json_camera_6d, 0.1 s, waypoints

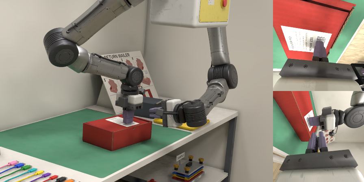R 68 79 1670, -77 0 63, -7 -99 -9, 8. L -32 110 1756, -6 98 20, 78 17 -61, 0. Camera 546, 7 -98 -20
{"right": {"position": [0.068, 0.079, 1.670], "rotation": [-0.629, 0.114, -0.769, -0.069, -0.993, -0.091], "gripper": 0.008}, "left": {"position": [-0.032, 0.110, 1.756], "rotation": [0.627, -0.116, 0.770, 0.776, 0.175, -0.606], "gripper": 0.000}}

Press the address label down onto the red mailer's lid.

{"right": {"position": [0.067, 0.079, 1.670], "rotation": [-0.628, 0.111, -0.770, -0.067, -0.994, -0.089], "gripper": 0.009}, "left": {"position": [-0.032, 0.115, 1.757], "rotation": [0.627, -0.115, 0.771, 0.777, 0.170, -0.606], "gripper": 0.000}}
